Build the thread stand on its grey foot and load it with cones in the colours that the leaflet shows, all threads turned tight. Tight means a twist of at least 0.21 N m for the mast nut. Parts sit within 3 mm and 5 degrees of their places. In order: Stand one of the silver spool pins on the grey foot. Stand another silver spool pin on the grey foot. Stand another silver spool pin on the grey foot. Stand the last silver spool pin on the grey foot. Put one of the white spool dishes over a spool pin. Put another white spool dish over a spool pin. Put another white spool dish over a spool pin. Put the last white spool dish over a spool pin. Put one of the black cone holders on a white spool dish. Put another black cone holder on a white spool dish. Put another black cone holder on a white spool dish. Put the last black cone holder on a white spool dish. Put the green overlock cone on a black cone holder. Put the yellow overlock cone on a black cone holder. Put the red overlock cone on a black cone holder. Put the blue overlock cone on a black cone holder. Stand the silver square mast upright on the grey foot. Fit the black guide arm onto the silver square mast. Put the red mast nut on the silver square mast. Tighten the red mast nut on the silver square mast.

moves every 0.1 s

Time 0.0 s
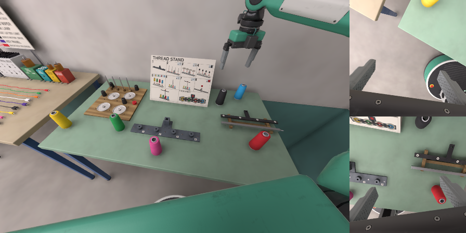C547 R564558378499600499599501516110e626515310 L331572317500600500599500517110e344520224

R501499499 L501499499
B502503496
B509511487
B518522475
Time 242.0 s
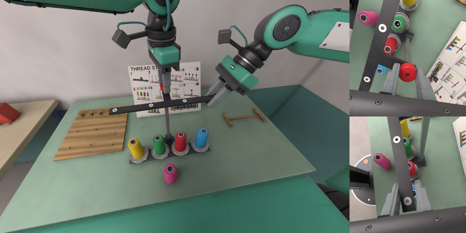C547 R525561324448585491483500599024e640523296 L490555332499600501468498595027e405492295

L499499498500553501500e494523516
L499499498500553501500
L499499498499554501500e496521514
L499499498499554501500
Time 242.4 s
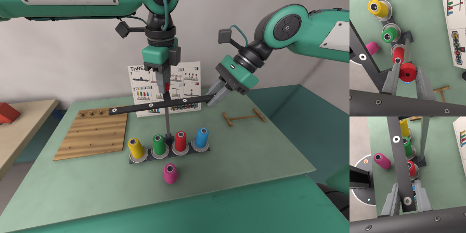C547 R525561324448585491483500599024e640522296 L490555332499600502544499590027e402500301

L499499498499552501500
L499499498499553501500e499521513
L499500498499554501500
L499500498499553501500e500519511
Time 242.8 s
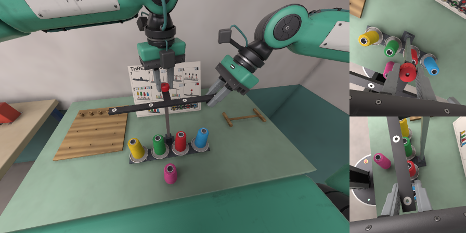C547 R525561324448585491483500599024e640522296 L490555332499600502594501534027e401509306

L499500498499553501500
L499500498500553501500
L499500498500554501500e502518510
L500500498500553501500
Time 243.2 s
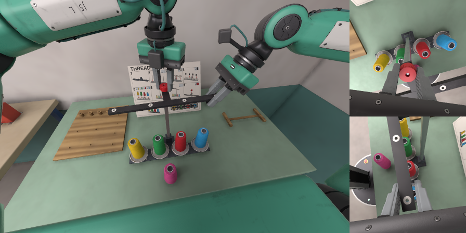C547 R525561324448585491483500599024e640522296 L490555332499600501591502459027e401516310

L500500498499544501500
L500500498499524500500
hold
L499500498
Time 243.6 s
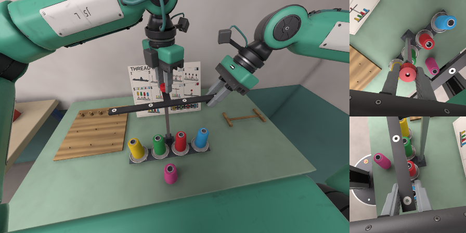C547 R525561324448585491483500599024e640522296 L490555332498600501568502427027e402520312

hold
L499500499500500499513
hold
hold
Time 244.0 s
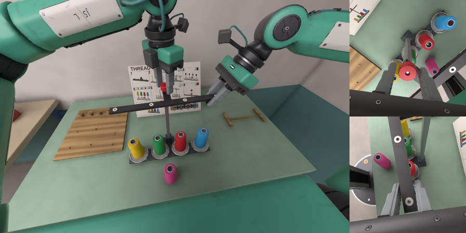C547 R525561324448585491483500599024e640523296 L490555332499600501568502427040e402520313

R499499499
L499499498500490500500
L499499498500468500500e500488495
L499499499500451499500
